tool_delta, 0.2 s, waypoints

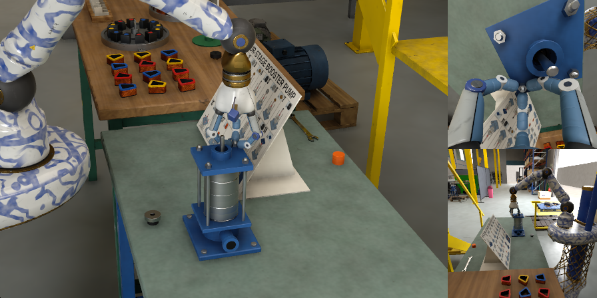R 36 754 1434, 0 100 0, -83 0 56, 16, tips 0 -16 133, 14 8 133, -14 8 132. Base. Camera 958, 1 47 88, 100 -2 0

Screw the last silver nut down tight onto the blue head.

R501499500500500497491t500505500i495498500m504498501 B500500499
